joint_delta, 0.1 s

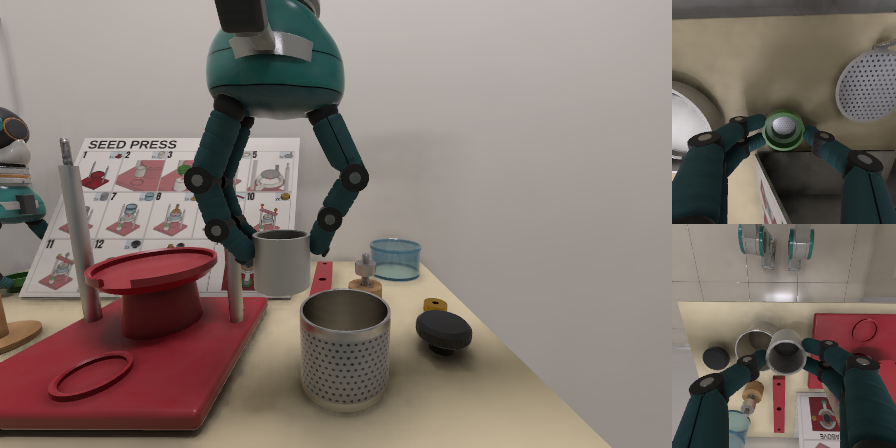R joints 136 35 -84 108 108 -81 3, 370 60 141, -1 -2 -100, -13 99 -1, 34, tips 0 -25 145, 12 27 147, -12 26 146. L joints 102 84 -91 55 -71 76 -8, 559 571 28, -1 1 -100, 100 0 -1, 38, tips 0 29 145, 12 -27 146, -12 -27 146. Torso joints 362. Base. Head 4 9. Camera 185 7 182, 98 8 -16, 8 -100 0

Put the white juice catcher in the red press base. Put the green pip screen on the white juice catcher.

R520415504410506498475485t500510497i500493499m500492498 L499499500499501499499485t500489497i500509498m500508498 B500500500
